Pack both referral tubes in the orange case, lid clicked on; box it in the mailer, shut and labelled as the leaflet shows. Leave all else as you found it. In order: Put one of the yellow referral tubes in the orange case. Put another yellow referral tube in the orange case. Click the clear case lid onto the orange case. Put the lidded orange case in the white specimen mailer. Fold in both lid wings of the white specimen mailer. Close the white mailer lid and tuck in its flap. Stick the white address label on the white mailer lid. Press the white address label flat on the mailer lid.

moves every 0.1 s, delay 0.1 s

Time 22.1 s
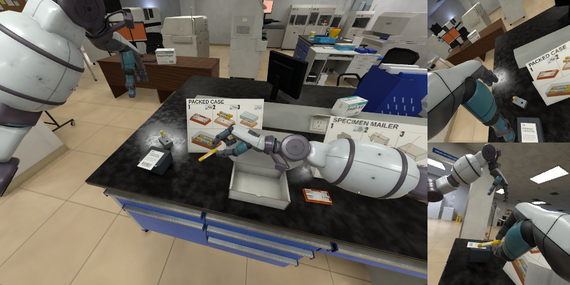C543 R508598348425566508448434554001t521544653i524575654m509556579e659574271 L430550386501600500509500400119t522514652i530370654m506370654e369567295

R527506491493503504500
R527506491493503504500
R527507492493504504500
R527508492493503504500
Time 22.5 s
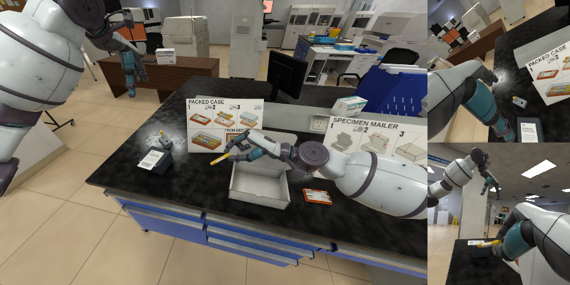C543 R520601344422562505455438564001t521544653i524575654m509556579e664578257 L430550386501600500509500400119t522514652i530370654m506370654e369567295

R528508493494503503500
R528507493494503502500
R527507494493503502500e508492475
R526508494493503503500e508491476
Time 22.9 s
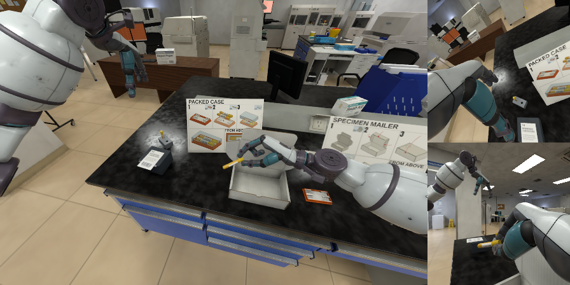C543 R534604340419559502461443572001t521544653i524575654m509556579e667577244 L430550386501600500509500400119t522514652i530370654m506370654e369567296

R526508494494503503500
R526508495494503502500
R526508495494502501500
R526508495494502501500
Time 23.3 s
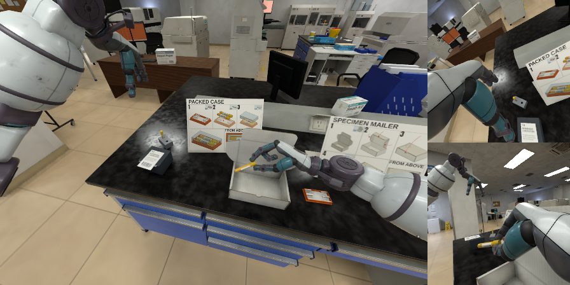C543 R543607338418557501465448578001t521544653i524575654m509556579e670574234 L430550386501600500509500400119t522514652i530370654m506370654e369567295

R526508494494503502500
R527508494494503502500e502499476
R528509495494503501500e500504474
R529509496493504501500e498508473
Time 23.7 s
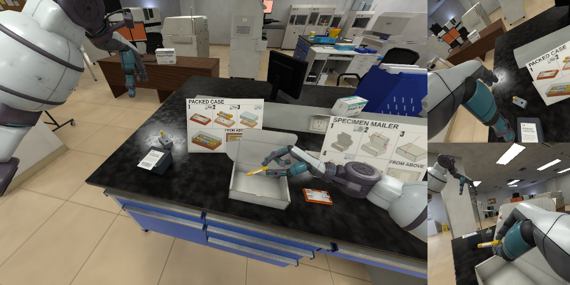C543 R555610336417555500470455584001t521544653i524575654m509556579e671573223 L430550386501600500509500400119t522514652i530370654m506370654e369567295

R534510494492504501500e497509469
R544514492491505502500e494514462
R551515493490506502500e490520459
R552516493489507501500e487523461
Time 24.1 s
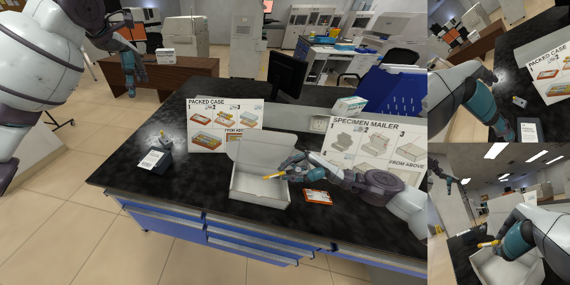C543 R573615333415553499478466591001t521544653i524575654m509556579e668580207 L430550386501600500509500400119t522514652i530370654m506370654e369567295

R553516493489507500500e491511468
R553516494490507500500e496498475
R552516495491508500500e499491480
R552516495491508499500
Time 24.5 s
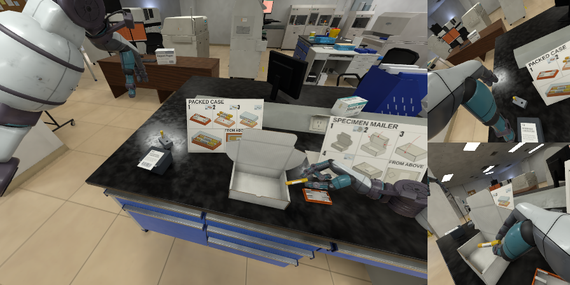C543 R596622330415552502490480597001t521544653i524575654m509556579e666581195 L430550386501600500509500400119t522514652i530370654m506370654e369567295

R552516495491509498500
R553515496492509498500e500490487
R553515495493509498500e500490488
R553514496494510498500e499493489
